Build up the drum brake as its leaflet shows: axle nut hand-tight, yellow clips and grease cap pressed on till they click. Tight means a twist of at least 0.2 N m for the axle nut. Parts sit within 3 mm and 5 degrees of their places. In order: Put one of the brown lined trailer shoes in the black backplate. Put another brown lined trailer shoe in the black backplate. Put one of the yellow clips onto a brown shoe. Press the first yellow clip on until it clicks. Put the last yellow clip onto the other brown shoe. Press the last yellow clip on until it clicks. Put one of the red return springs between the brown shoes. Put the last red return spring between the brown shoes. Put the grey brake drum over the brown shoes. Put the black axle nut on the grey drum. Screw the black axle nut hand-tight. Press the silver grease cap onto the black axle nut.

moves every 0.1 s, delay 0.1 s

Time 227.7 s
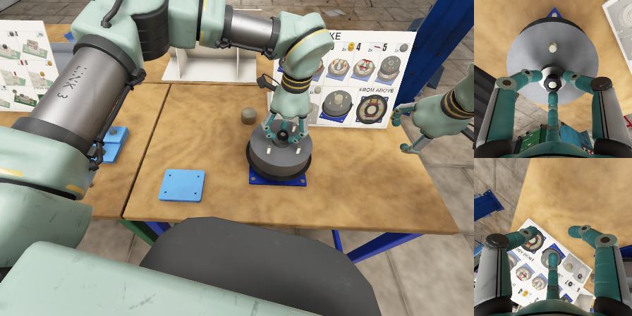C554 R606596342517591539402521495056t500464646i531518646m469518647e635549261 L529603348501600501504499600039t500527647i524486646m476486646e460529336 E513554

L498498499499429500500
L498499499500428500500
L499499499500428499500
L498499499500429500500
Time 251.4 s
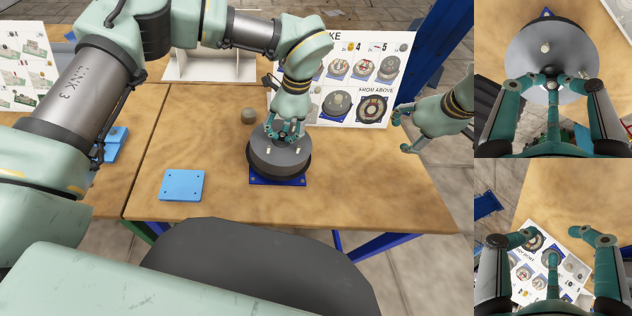C554 R606596343517591539402521495056t500464646i531518646m469518647e635549262 L529604348500600500559500580020t500517646i516488646m484492646e461528335 E513554

L498497500500569500500i467525472m536517471
L498497500500569500500
L498497500500569499500
L498497500501570499500
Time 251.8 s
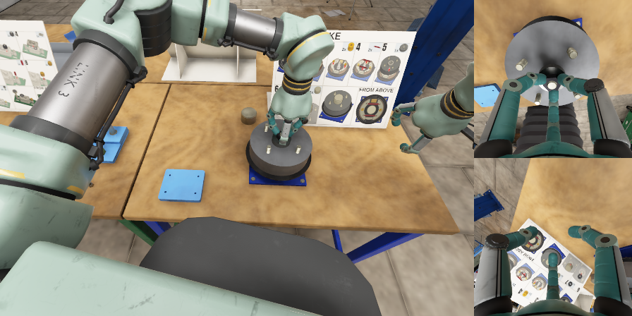C554 R606596343517591539402521495056t500464646i531518646m469518647e635549262 L529604348500600500600500508020t500517646i516489646m484492646e462526335 E513554

L498497501501570499500
L498497501501570500500
L499497501500570500500
L499497501500570500500m537516471
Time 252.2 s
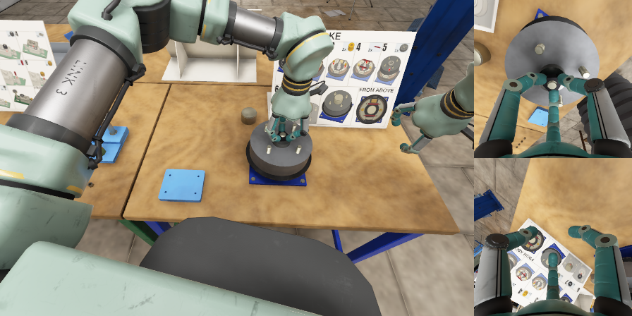C554 R606596343517591539402521495056t500464646i531518646m469518647e635549262 L529604348500600500572500430020t500517646i516489646m484492646e462524334 E513554

L499497501500569500500
L499497501501566500500
L499497500501546500500i468526472m537515470
L498497500500524500500
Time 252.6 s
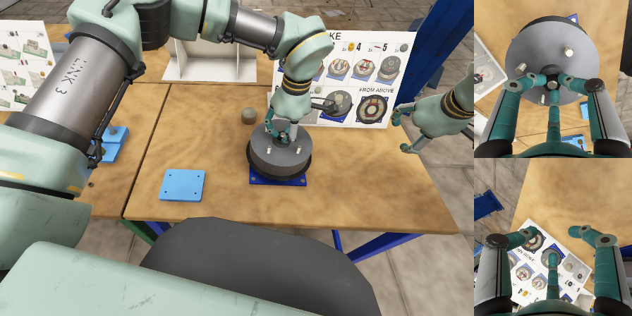C554 R606596343517591539402521495056t500464646i531518646m469518647e635549262 L529604348500600500498500400020t500518646i513487646m482495646e463523334 E513554

Li473530473m541510470
L497498501500502499500
Li475532473m543508470
hold
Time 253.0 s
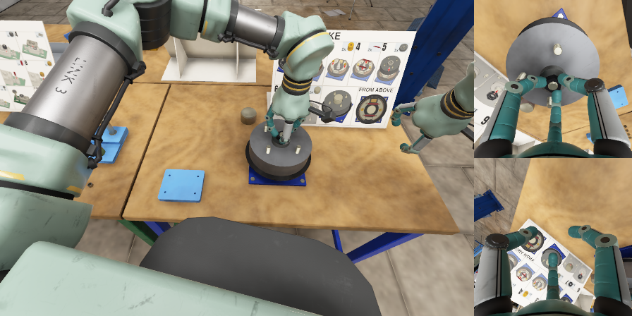C554 R606596343517591539402521495056t500464646i531518646m469518647e634549262 L529604348500600500487500401021t500518646i511486645m480497646e462523334 E513554

Lt499477487i477525479m536509477
Lt500492496i492509495m513503495
L497496501501500500500t500501500i501500500m499500500
L497491500t500502500i502499500m498499500
L497485500t500502500i503498500m498498500
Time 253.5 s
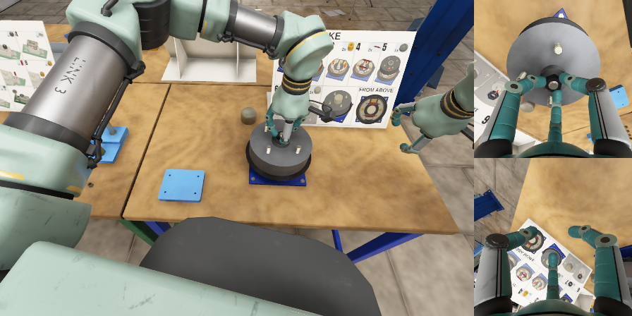C554 R606596343517591539402521495056t500464646i531518646m469518647e635549262 L529603348500600501486501401026t500522647i513485646m479497646e462523334 E513554

L498480499500501500500t500502499i503498500m497497500
L498479499t500507499i509498500m495493500
L499482498t500507500i509500500m496492500
L499487498i508501501m498493501
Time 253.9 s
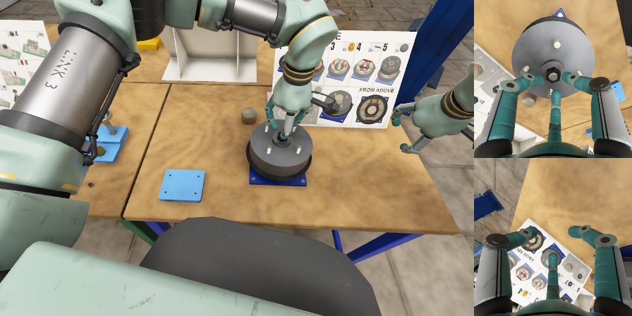C554 R606596342517591539402521495056t500464646i531518646m469518647e635549261 L529597348500600501485501401037t500527646i520484646m475490646e462519333 E513554

L499492498
Lm500498500
Li501501500
hold
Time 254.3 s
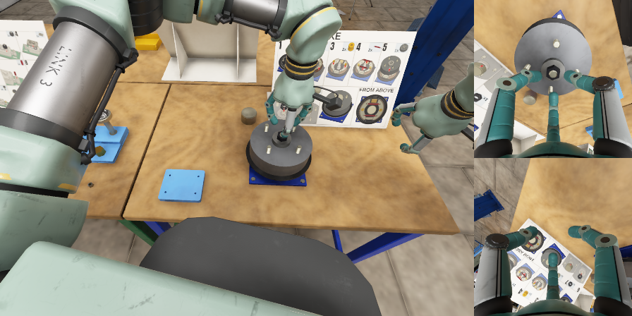C554 R606596342517591539402521495056t500464646i531518646m469518647e635549261 L529595348500600500486500401041t500529646i524486647m475486646e462518332 E513554

Lm500499500
L498498501500498499500t500505500i505498500m496497500
L494496509501491499500t500513500i512493500m489493500
L489493519503482498500t500520500i518490500m482489500
L482490533505470496500t500520500i518490500m482489500
L477488543506461494500m488493500
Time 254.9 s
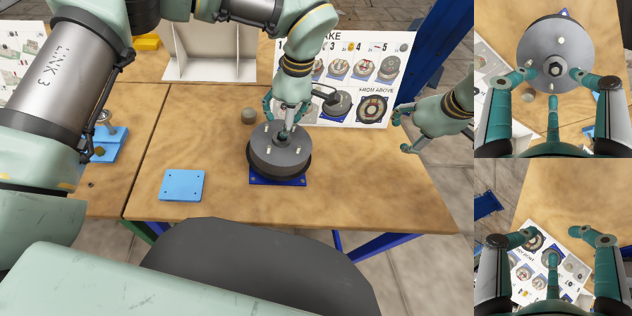C554 R606596343517591539402521495056t500464646i531518646m469518647e635549261 L527594352501600502499502400072t500545646i538478647m462478647e458517333 E513554

L474492548506455493500
L475499548505453492500
L477510545505453490500
L478520543505453489500
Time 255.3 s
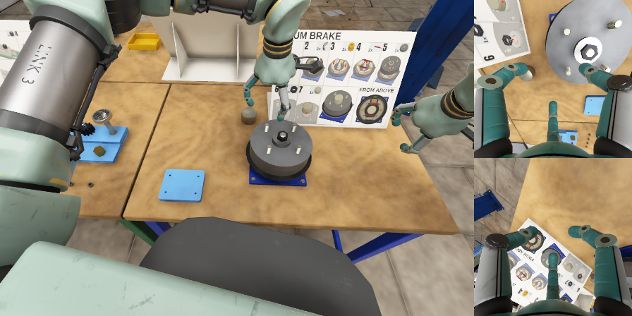C554 R606596343517591539402521495056t500464646i531518646m469518647e635549261 L519592369506599511552506415091t500554646i546474647m454473647e451520334 E513554

L479530540504453488500
L479536538503453487500
L480538535503456487500
L482537532503460487500
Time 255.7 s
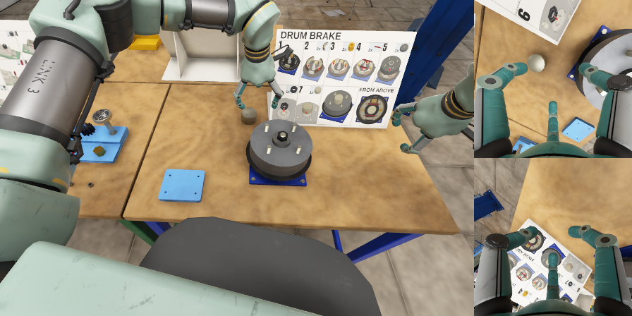C554 R606596342517591539402521495056t500464646i531518646m469518647e635549261 L512603384511597521590499457091t500554646i547474647m454473647e445531337 E513554

L485532526502465488500
L488527521502471489500
L493520512501481493500
L496516505501490496500
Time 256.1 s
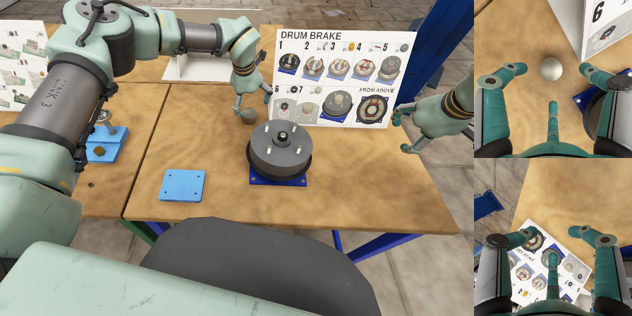C554 R606596342517591539402521495056t500464646i531518646m469518647e635549261 L507614394515595528599485497091t500554646i547474647m454473647e442540338 E513554

L498509500
L499504499
hold
hold
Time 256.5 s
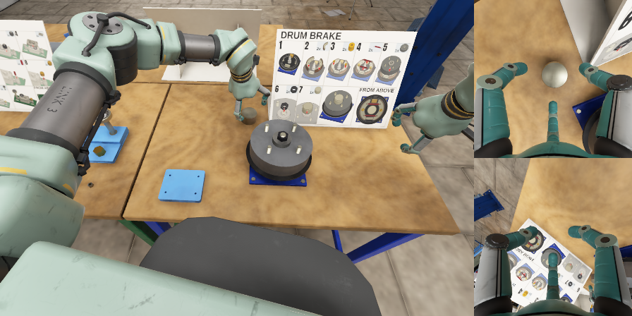C554 R606596342517591539402521495056t500464646i531518646m469518647e635549261 L507618395515594529599483502091t500554646i547474647m454473647e442542338 E513554

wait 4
L501504500t500495500i496502500m504502500
L503510500499500500500
L503517500t500495500i496502500m504503500
L502519500t500495500i496502500m504503500
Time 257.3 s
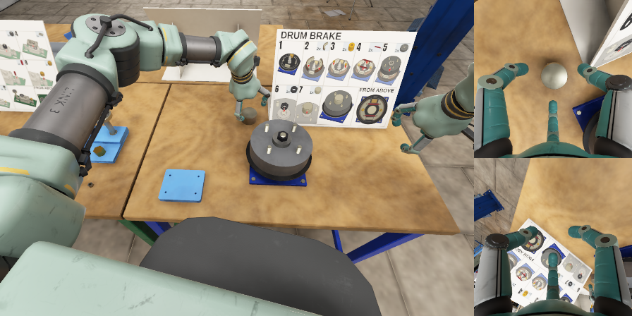C554 R606596342517591539402521495056t500464646i531518646m469518647e635549261 L507620396515595529599484502084t500550646i544475647m457475647e444545338 E513554

L500519499t500495500i496502500m504502500
L499518499t500495500i496502500m505502500
L498514499t500495500i496502500m504502500
L499510499t500495500i496502500m504502500
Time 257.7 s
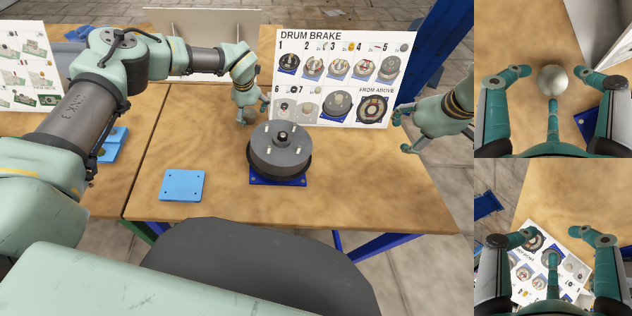C554 R606596342517591539402521495056t500464646i531518646m469518647e635549261 L508628396515595528599484502074t500544646i540477647m461477647e445549338 E513554

Lt500495500i495503500m504503500
L499501499501499500500t500495500i495503500m504503500
Lt500495500i495503500m504503500
L498499498500500500500t500495500i495503500m504502500
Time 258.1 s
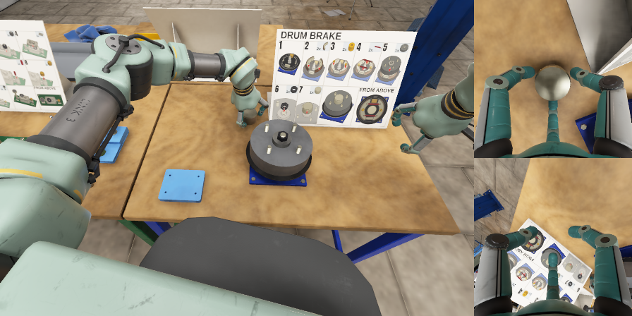C554 R606596342517591539402521495056t500464646i531518646m469518647e635549261 L508630396515595529599484503062t500538646i534480647m466480647e446550338 E513554

Lt500495500i495503500m505502500
Lt500501500i499500500m505502500
L499498499t500499500i498501499m501500500
Lt500494498i491505497m507504498
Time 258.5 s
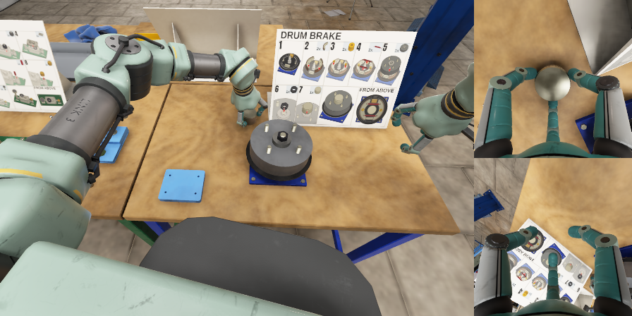C554 R606596342517591539402521495056t500464646i531518646m469518647e635549261 L508630396515595529599484503057t500536647i532481647m469482647e446550338 E513554

Lt500487497i485509495m512507496
Lt500485496i482511494m517510494
Lt500486496
hold
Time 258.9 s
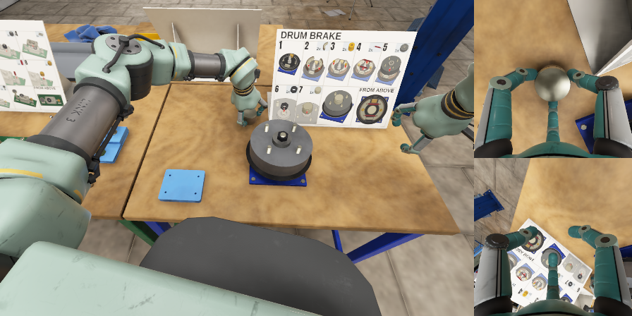C554 R606596342517591539402521495056t500464646i531518646m469518647e635549261 L508630396515595529599484503053t500534646i530482646m470483646e446550338 E513554

Li483512494
L499497498
L498488497500501500500
L498478495500503500500
L497465485500507499500
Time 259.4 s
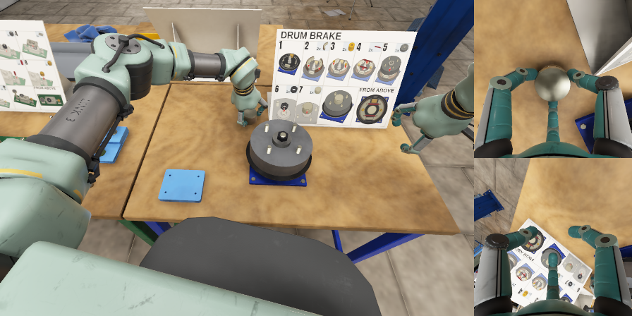C554 R606596342517591539402521495056t500464646i531518646m469518647e635549261 L508628395515595528599484502053t500534646i530482646m470483646e445548338 E513554

L496459472500512498500
L495453463500515498500
L494453459500516498500
L495452458501517498500
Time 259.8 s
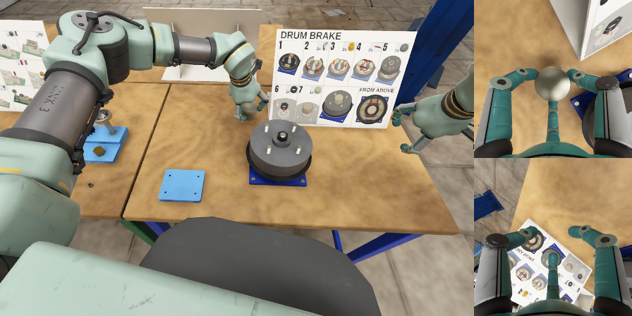C554 R606596342517591539402521495056t500464646i531518646m469518647e635549261 L507614386520594526598482488053t500534646i530482646m470483646e434537337 E513554

L497453457501517498500
L502456456501518498500
L510462453501519498500
L521472452501519497500
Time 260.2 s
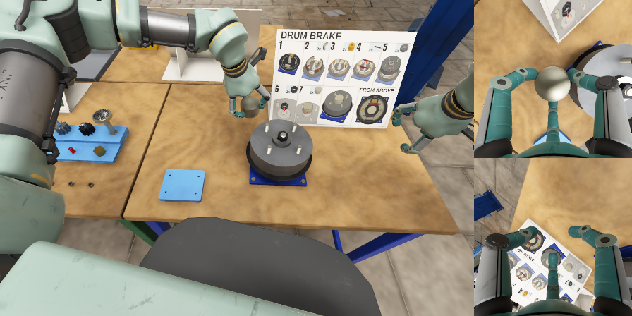C554 R606596342517591539402521495056t500464646i531518646m469518647e635549261 L507598371528593523592480467053t500534646i530482646m470483646e425527334 E513554

L529481453502518497500
L534490457502516497500
L535495462502514498500
L531500468502512498500i484512494
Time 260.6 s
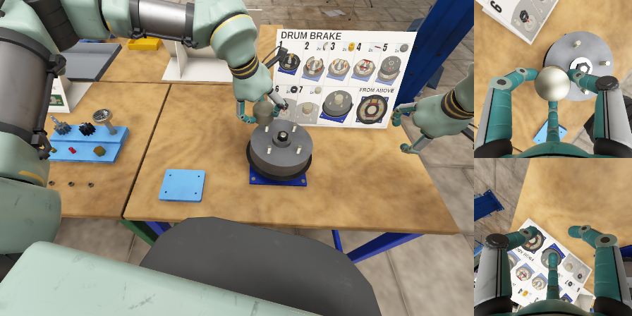C554 R606596343517591539402521495056t500464646i531518646m469518647e635549261 L518592356535592519583479448053t500534646i530482646m470483646e430524334 E513554

L524503474502510498500
L514507484501507498500
L506509492
L500508497
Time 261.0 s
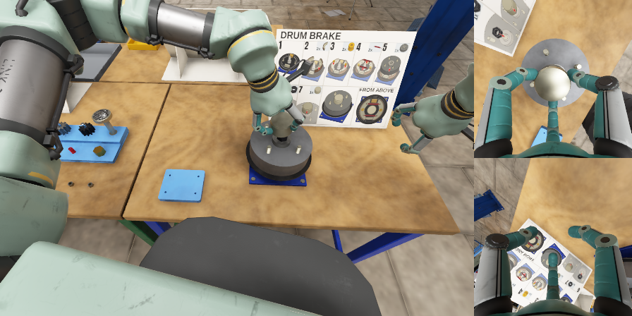C554 R606596343517591539402521495056t500464646i531518646m469518647e635549261 L526594347539591516576478438053t500534646i531482646m470483646e434526335 E513554

hold
hold
hold
L499498499
hold
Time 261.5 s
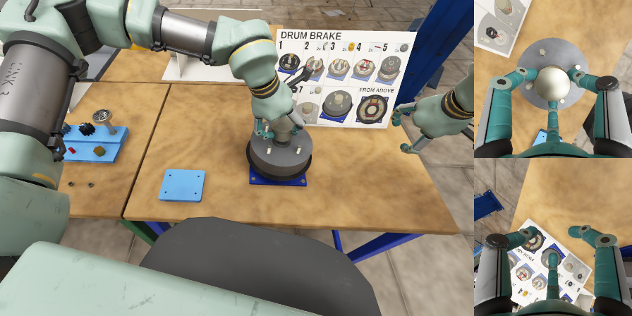C554 R606596342517591539402521495056t500464646i531518646m469518647e635549261 L527595347539590516575478438053t500534646i531482646m470483646e434527335 E513554

hold
L498504499501501499500
L497509499
L497512499
L498510499
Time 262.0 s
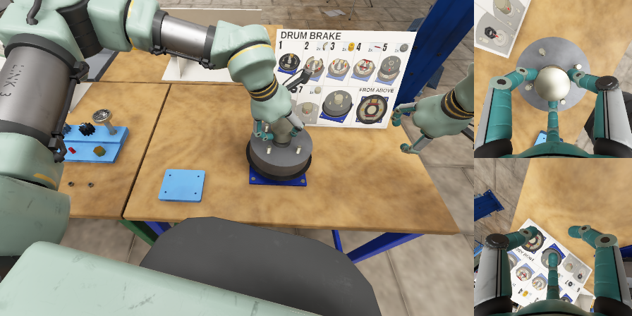C554 R606596342517591539402521495056t500464646i531518646m469518647e635549261 L526598347540590516575478437053t500534646i531482646m470483646e434529336 E513554

L500506500
L502503500
L502500500500500501500
L502500500500500502500
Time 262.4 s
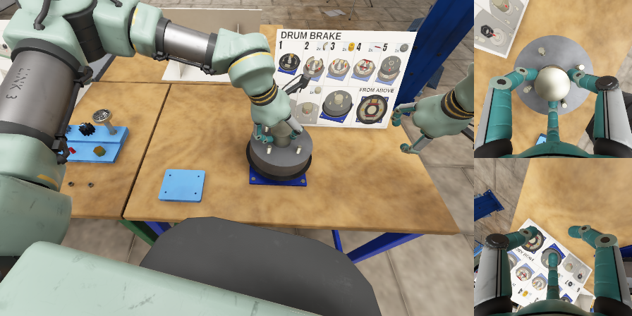C554 R606596342517591539402521495056t500464646i531518646m469518647e635549261 L527600347540590516575478437053t500534646i531482646m470483646e435530336 E513554

L502500501498500505500i484513495m516510494
L502502501497500509500
L502504501496500510500
L501506500497500508500
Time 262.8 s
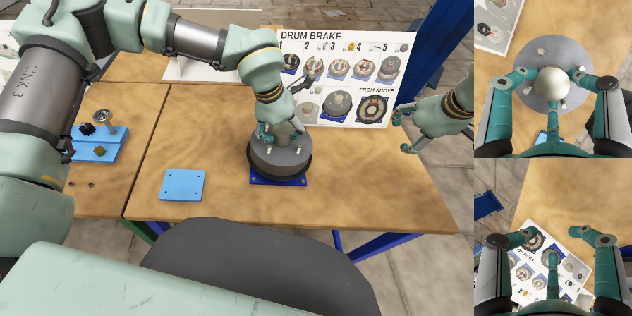C554 R606596343517591539402521495056t500464646i531518646m469518647e635549262 L528601348532594513576483438053t500534646i531483647m470483646e441528337 E513554

hold
hold
hold
hold
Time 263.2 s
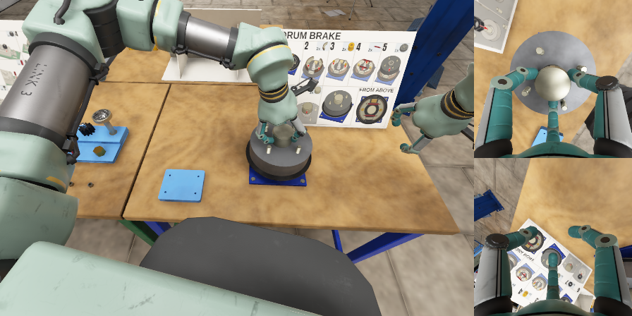C554 R606596343517591539402521495056t500464646i531518646m469518647e635549261 L528602348529595511577484438053t500534646i531483647m471483646e443528336 E513554

L499499499
hold
hold
hold
L499500500i484512493m515510494
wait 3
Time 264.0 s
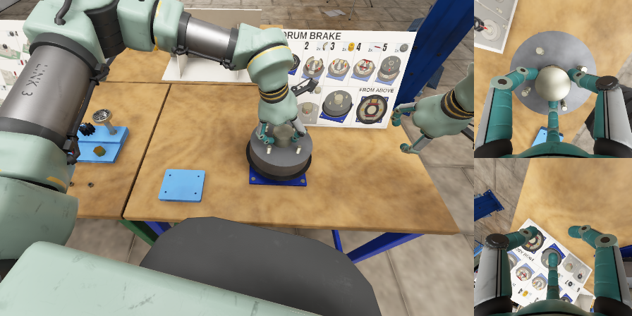C554 R606596343517591539402521495056t500464646i531518646m469518647e635549261 L528603348529595512577484438053t500535646i531483647m470484646e443528337 E513554

L499502499t500482494i480514492m519512492
L499506499t500472488i468520483m531519483
L499508499t500467485i463523478m536522478
L499508500i463524477
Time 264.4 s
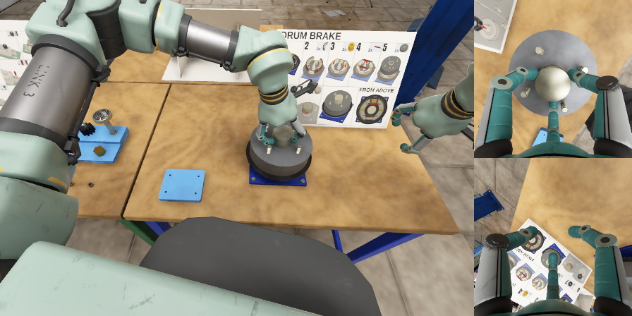C554 R606596343517591539402521495056t500464646i531518646m469518647e635549262 L528604348529595512577484438052t500534646i530483646m471484645e443529337 E513554

L499508500500500501500t500468485
L499508500
hold
hold
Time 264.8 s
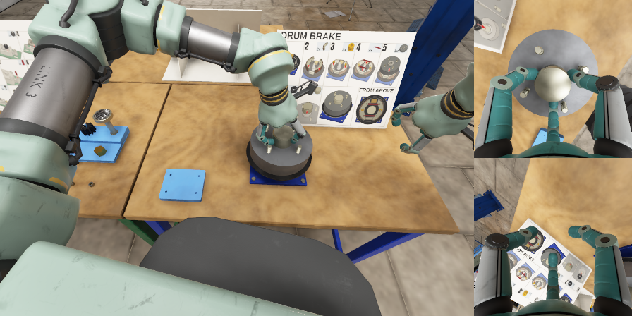C554 R606596343517591539402521495056t500464646i531518646m469518647e635549262 L528604349528595512577485438051t500534646i530483646m471484645e444530337 E513554

L499503500
L499500500
L499498500
L499496500
L499495500
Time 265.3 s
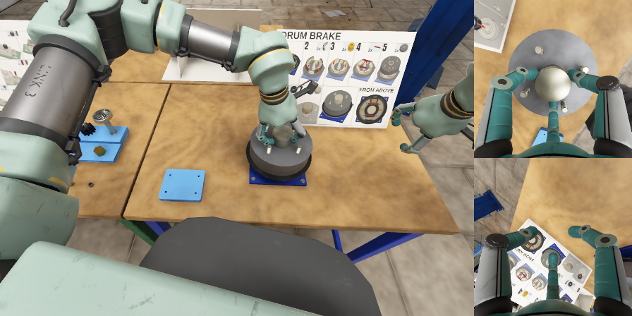C554 R606596343517591539402521495056t500464646i531518646m469518647e635549262 L528604348528595511577485438051t500534646i530483646m471484645e444529337 E513554

hold
hold
L499497500500499499500t500475490i471519485m528517486
L499498500t500491498i489507497m510506497
Lt500501500i501500500m499500500
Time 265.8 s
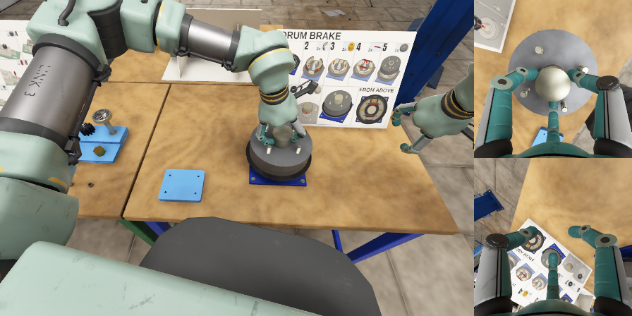C554 R606596343517591539402521495056t500464646i531518646m469518647e635549261 L528604348528595511577485439052t500534646i530483646m471484646e444529337 E513554

L499496500t500502500i502499500m498499500
L499488500t500503500i502499500m498499500
L498478500t500503500i503498500m498499500
L492469501501499501500t500508500i507496500m493495500
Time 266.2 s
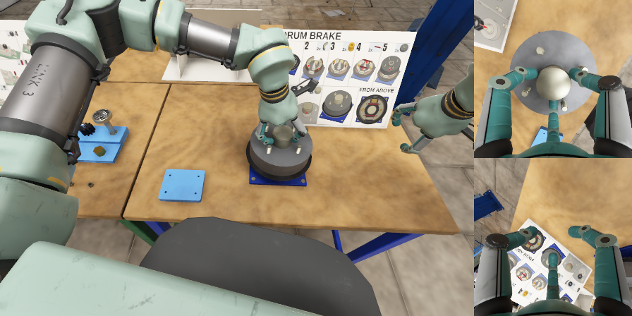C554 R606596343517591539402521495056t500464646i531518646m469518647e635549261 L528601348528595511578485439059t500538646i533482647m467482646e443527336 E513554

L482468502503497502500t500507500i506496500m493495500
L465477506504494503500
L450490510505492504500m498498500
L440499514505491505500
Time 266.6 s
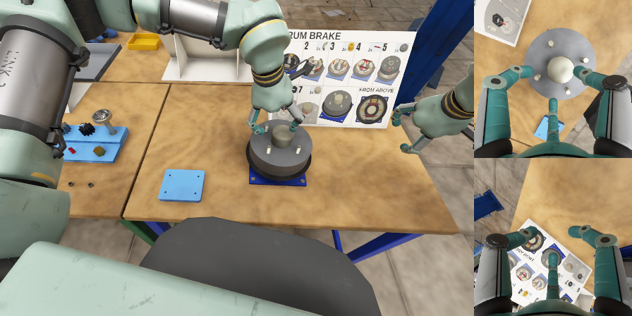C554 R606596343517591539402521495056t500464646i531518646m469518647e635549261 L518592351524596517581490443073t500545646i538478647m461478646e435520334 E513554

L437502515505491505500m500500501
L437502515505491504500
L438502514506491504500e458496487
L438502514506491504500e458496485
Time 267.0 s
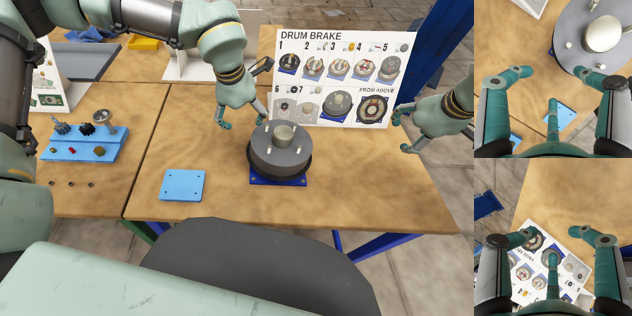C554 R606596342517591539402521495056t500464646i531518646m469518647e635549261 L496594356517595526588497452074t500545646i539478647m461477647e419518329 E513554

L438502513506491504500
L438502514506491504500
L439502514507492504500
L442502513506492503500
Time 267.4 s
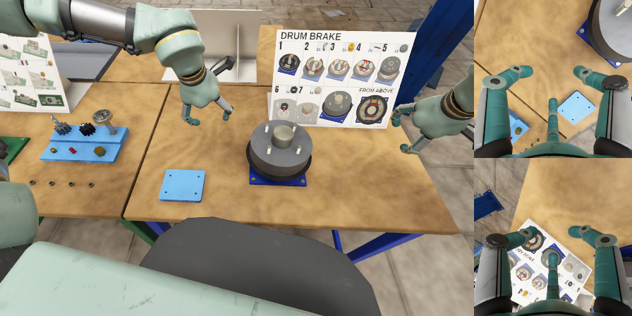C554 R606596343517591539402521495056t500464646i531518646m469518647e635549261 L474595362510593534592505462074t500545646i539478647m461478647e404518323 E513554

L447502512506493503500
L455501510505494502500
L464501508504495502500
L473501506503496502500
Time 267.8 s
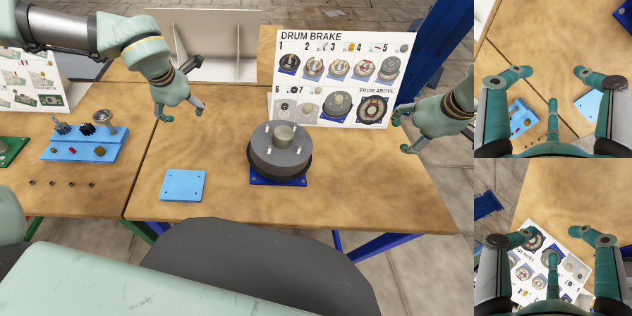C554 R606596343517591539402521495056t500464646i531518646m469518647e635549261 L457596366504591541595509469074t500545646i539478647m461478647e392521316 E513554

L481500504502497501500
L490499502502498501500
hold
hold
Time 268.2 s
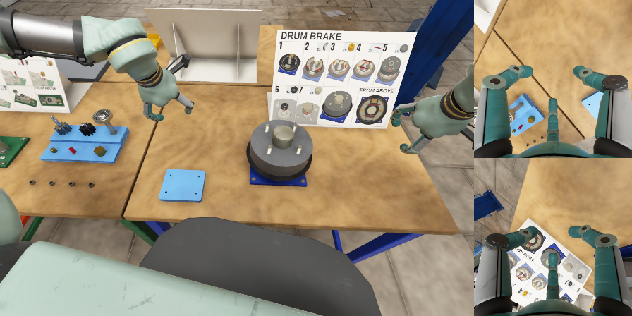C554 R606596343517591539402521495056t500464646i531518646m469518647e635549261 L452596368502590543595511472074t500545646i539478647m461478647e389522314 E513554

L500499498
hold
hold
hold
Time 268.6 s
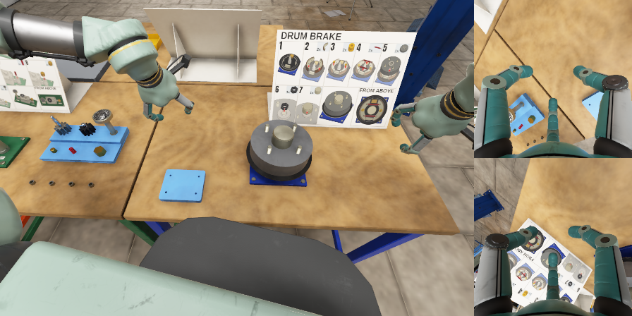C554 R606596343517591539402521495056t500464646i531518646m469518647e635549261 L452596367502590543595511472074t500545646i539478647m461478647e389522314 E513554

hold
hold
hold
hold
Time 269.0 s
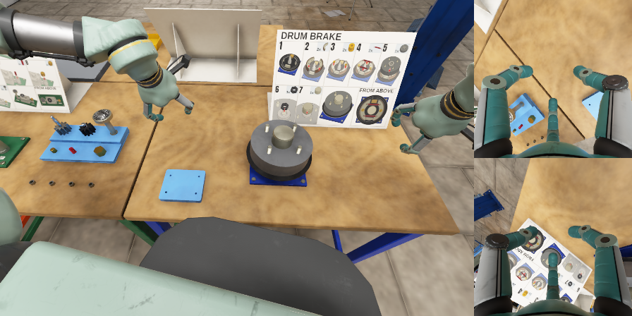C554 R606596343517591539402521495056t500464646i531518646m469518647e635549261 L452596367502590543595511472074t500545646i539478647m461478647e389522314 E513554

done
